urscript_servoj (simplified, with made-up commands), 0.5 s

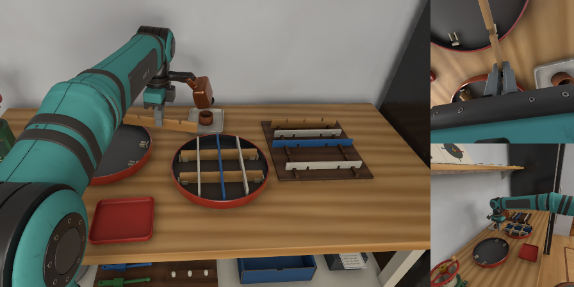R joints 2 7 90 3 83 91, 733 -9 979, 0 5 -100, 100 -5 0, 5. Camera 42 -203 1475, 77 4 -63, 6 -100 2
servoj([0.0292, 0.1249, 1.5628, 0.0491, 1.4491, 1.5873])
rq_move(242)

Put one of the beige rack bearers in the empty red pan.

servoj([-0.1613, 0.1458, 1.5444, 0.0666, 1.4312, 1.8211])
rq_move(255)
